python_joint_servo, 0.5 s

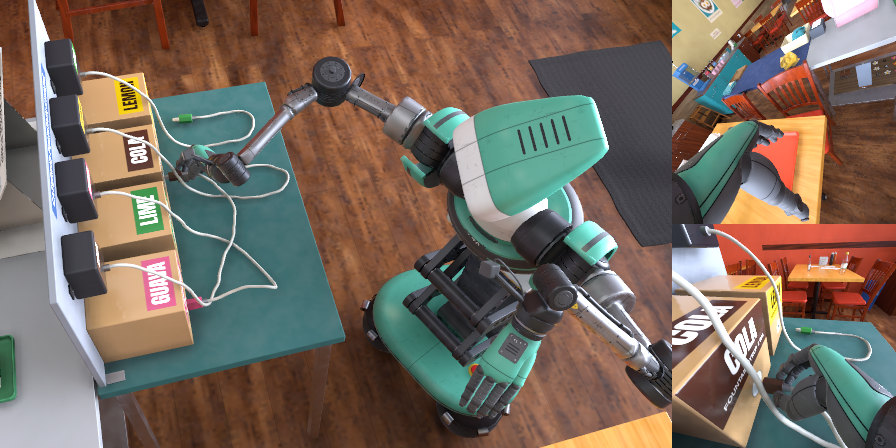R joints 139 73 -129 91 -133 90 -28, 574 -607 59, 51 -34 -79, -53 -85 2, 15, tips 15 35 123, 23 65 126, 5 63 125, -10 43 56, -22 42 51. L joints 145 62 -78 107 88 -108 55, 487 270 321, 0 0 -100, -97 -24 0, 96, tips 15 12 123, 21 -106 124, 4 -106 125, -13 -107 122, -28 -104 102. Torso joints 112. Base. Camera 1030 405 1457, -40 -39 -83, -77 64 6
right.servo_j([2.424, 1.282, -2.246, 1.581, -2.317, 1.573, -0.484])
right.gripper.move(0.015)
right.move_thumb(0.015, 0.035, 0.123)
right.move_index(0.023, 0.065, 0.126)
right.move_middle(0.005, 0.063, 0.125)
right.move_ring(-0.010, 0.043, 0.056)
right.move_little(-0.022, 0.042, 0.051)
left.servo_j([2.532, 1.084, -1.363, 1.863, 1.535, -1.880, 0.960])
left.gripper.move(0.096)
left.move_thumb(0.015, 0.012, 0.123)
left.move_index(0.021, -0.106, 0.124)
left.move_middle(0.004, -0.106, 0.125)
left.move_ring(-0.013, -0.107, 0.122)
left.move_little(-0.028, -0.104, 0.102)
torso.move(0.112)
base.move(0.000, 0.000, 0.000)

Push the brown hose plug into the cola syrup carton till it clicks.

right.servo_j([2.376, 1.202, -2.233, 1.477, -2.279, 1.525, -0.490])
right.gripper.move(0.000)
right.move_thumb(0.018, 0.060, 0.113)
right.move_index(0.021, 0.050, 0.121)
right.move_middle(0.006, 0.049, 0.119)
right.move_little(-0.021, 0.041, 0.051)
left.servo_j([2.528, 1.078, -1.367, 1.856, 1.531, -1.876, 0.958])
base.move(0.000, 0.000, -0.001)
